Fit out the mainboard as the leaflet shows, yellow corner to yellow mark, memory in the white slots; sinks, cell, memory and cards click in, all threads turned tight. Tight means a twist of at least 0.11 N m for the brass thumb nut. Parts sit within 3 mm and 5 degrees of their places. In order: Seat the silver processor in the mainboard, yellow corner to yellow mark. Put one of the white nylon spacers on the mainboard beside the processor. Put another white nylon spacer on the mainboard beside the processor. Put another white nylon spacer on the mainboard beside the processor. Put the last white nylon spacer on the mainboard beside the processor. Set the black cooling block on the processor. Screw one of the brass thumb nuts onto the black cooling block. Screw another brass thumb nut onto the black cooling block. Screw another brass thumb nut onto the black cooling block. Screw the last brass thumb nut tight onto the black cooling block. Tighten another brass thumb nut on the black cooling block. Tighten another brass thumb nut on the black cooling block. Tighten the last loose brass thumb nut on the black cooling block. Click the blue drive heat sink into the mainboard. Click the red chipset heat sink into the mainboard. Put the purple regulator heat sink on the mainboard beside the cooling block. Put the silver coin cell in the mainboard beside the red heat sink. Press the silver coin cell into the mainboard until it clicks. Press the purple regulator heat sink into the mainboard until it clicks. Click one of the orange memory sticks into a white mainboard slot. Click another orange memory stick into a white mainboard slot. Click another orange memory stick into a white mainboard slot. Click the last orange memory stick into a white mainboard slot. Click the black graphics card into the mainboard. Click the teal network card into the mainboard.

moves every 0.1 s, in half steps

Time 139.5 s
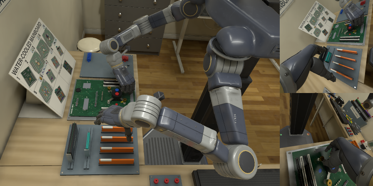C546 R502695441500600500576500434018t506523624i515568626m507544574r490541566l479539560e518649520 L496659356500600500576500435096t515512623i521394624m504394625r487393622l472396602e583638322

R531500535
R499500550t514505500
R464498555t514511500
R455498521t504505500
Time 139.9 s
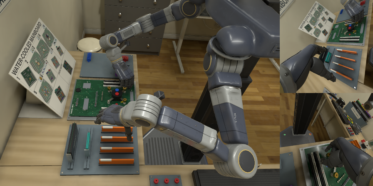C546 R499695450500600500575500434015t518526624i515568626m507544574r490541566l479539560e521649526 L496658357500600500576500435096t515512623i521394624m504394625r487393622l472396602e583638322

R469500481t499501500
R471500469t497499500
R467500469
R503500460e483494476
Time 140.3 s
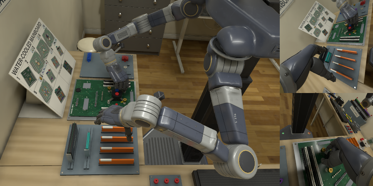C546 R494696443501600500576500434016t516525625i515569626m507544574r490541566l479539560e516647520 L496659357500600500576500435096t515512623i521394624m504394625r487393622l472396602e582638322

R549500453e498506484
R554500482
R535498521
R531498533
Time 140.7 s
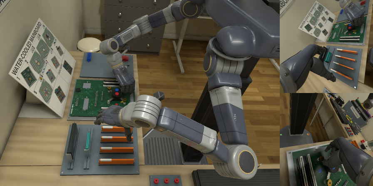C546 R502696440500600500576500434018t506523624i515568626m507544574r490541566l479539560e518649520 L496659356500600500576500435096t515512623i521394624m504394625r487393622l472396602e583638322

R533500531t507501500
R505500522t514505501
R472498511t516511500
R468498503t509510499
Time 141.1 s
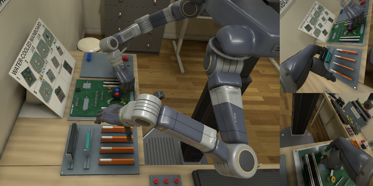C546 R500695444500600500576500435016t518525625i515568626m507544574r490541566l479539560e519649522 L496658357500600500576500435096t515512623i521394624m504394625r487393622l472396602e583638322

Rt501503499
Rt496499500
Rt495498500
hold
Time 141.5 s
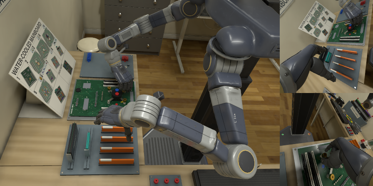C546 R499696444501600500576500434015t516526624i515568626m507544574r490541566l479539560e518649522 L496659357500600500576500435096t515512623i521394624m504394625r487393622l472396602e582638322

hold
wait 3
R502500504
hold
R502500502
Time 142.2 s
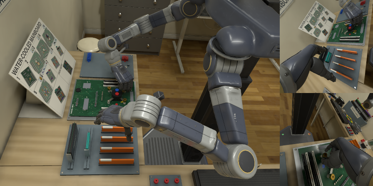C546 R499696444501600500576500435015t515526624i515568626m507544574r490541566l479539560e519649522 L496659357500600500576500435096t515512623i521394624m504394625r487393622l472396602e582638322

hold
R500498504
R499498524
R495500542
R491500522e498492510
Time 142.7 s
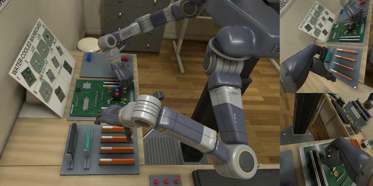C546 R498696449501600500576500434016t515526624i515568626m507544574r490541566l479539560e520649525 L496659357500600500576500435096t515512623i521394624m504394625r487393622l472396602e582638322

R484500490
R477500475
R473500471
R503500464i499494498
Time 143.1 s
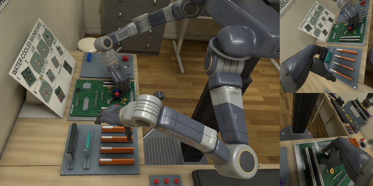C546 R495696444501600500576500435017t515526624i515571626m507544574r490541566l479539560e516647521 L496659357500600500576500435096t515512623i521394624m504394625r487393622l472396602e582638322

R539498461i500493498
R546498485i500498499
R532498515i500500501
R529500525i500501501
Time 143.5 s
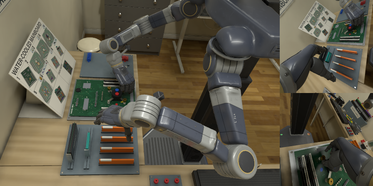C546 R502696442500600500575500434021t510520624i515568625m507544574r490541566l479539560e518649521 L496659357500600500576500435096t515512623i521394624m504394625r487393622l472396602e583638322

R527500527t506505500
R497500538t507508500e509494524
R463500543t505508499
R459500519t501501500
